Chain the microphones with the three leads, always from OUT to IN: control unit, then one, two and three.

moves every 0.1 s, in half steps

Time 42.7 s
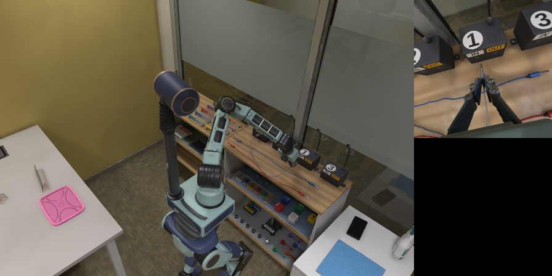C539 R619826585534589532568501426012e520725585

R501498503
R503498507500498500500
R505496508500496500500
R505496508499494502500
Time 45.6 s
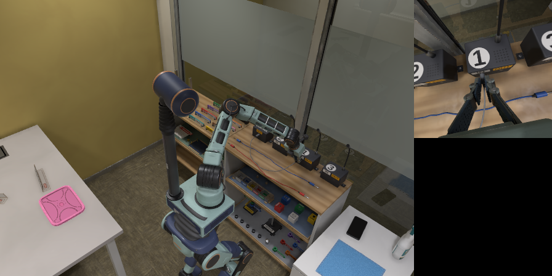C539 R628825593532589533571500429012e526729586

R506498509
R501500503
R498500499
R497500498
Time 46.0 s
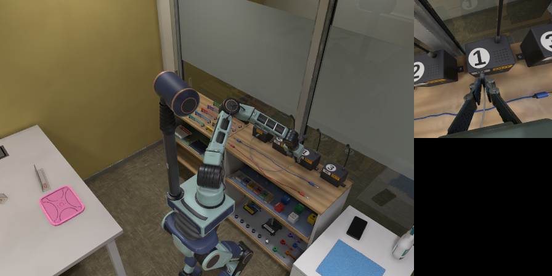C539 R628825593534587535571500430012e526728585

hold
hold
R498500499499500502518
hold
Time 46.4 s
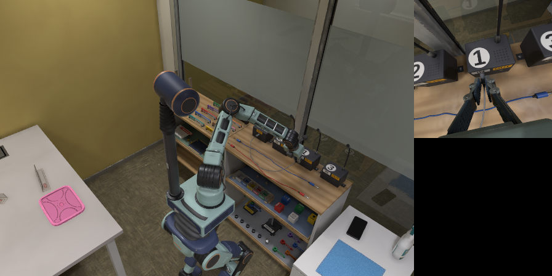C539 R628825593534588535571500430017e526728585

hold
R498500499
hold
hold
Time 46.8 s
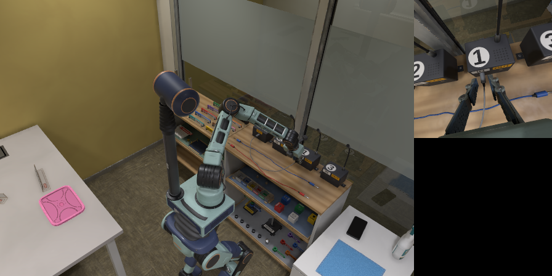C539 R628825593534588534571500430030e526728585

R498494499
R494486494
R490476482500506500500
R485468467500514500500e473480498
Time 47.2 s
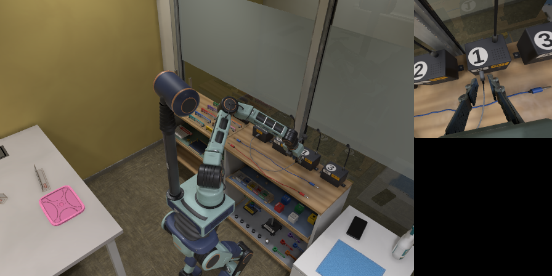C539 R626821590535588533569500427030e524725584

R487472457500524500500
R492484455500532500500
R498494458499536502500
R498498461499536502500
